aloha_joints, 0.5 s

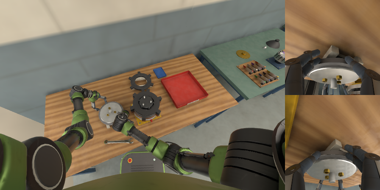R joints -56 5 85 -41 -71 -81, 416 155 850, 17 29 -94, -88 48 -1, 61, tips 0 -39 145, 12 38 146, -12 41 147. L joints 25 23 57 47 -87 113, 538 323 840, -27 -31 -91, 71 -70 3, 62, tips 0 41 145, 12 -39 146, -12 -37 147. Torso joints 727. Base. Camera 104 1 1718, 52 -2 -86, -3 -100 0
[0.441, 0.402, 1.001, 0.816, -1.517, 1.975, 0.49, 0.000, 0.041, 0.145, 0.012, -0.039, 0.146, -0.012, -0.037, 0.147, -0.974, 0.093, 1.476, -0.716, -1.242, -1.422, 0.49, 0.000, -0.039, 0.145, 0.012, 0.038, 0.146, -0.012, 0.041, 0.147, 0.727, 0.000, 0.000, 0.000]

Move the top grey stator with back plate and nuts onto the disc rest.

[0.457, 0.472, 0.870, 0.813, -1.507, 1.929, 0.53, 0.000, 0.046, 0.145, 0.012, -0.040, 0.146, -0.012, -0.036, 0.146, -0.982, 0.047, 1.504, -0.724, -1.203, -1.398, 0.50, 0.000, -0.042, 0.146, 0.012, 0.039, 0.146, -0.012, 0.038, 0.147, 0.728, 0.000, 0.000, 0.000]
